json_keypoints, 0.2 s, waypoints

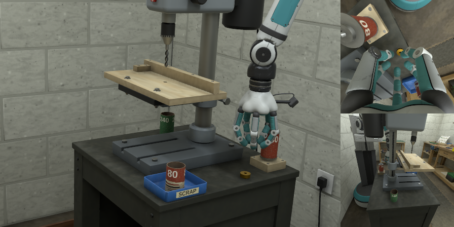R 448 216 104, 0 0 -100, 20 98 0, 35, tips 0 -25 147, 24 -8 146, 15 20 147, -15 21 146, -24 -8 147. Camera -208 1484 575, 58 -77 -28, -79 -61 5
{"arm": {"points": [448.6, 215.1, 224.4, 442.5, 188.5, 104.3, 453.8, 242.6, 104.5], "thumb": [0.0, -25.4, 146.7], "index": [24.4, -7.5, 146.1], "middle": [15.2, 20.4, 146.8], "ring": [-15.5, 21.0, 146.3], "little": [-24.1, -8.1, 146.6]}}

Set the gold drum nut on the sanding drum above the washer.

{"arm": {"points": [448.4, 230.3, 207.3, 447.5, 203.4, 87.2, 450.1, 258.3, 87.4], "index": [24.5, -7.6, 146.1], "middle": [15.2, 20.2, 146.8], "ring": [-14.9, 20.5, 146.2], "little": [-24.0, -8.2, 146.7]}}
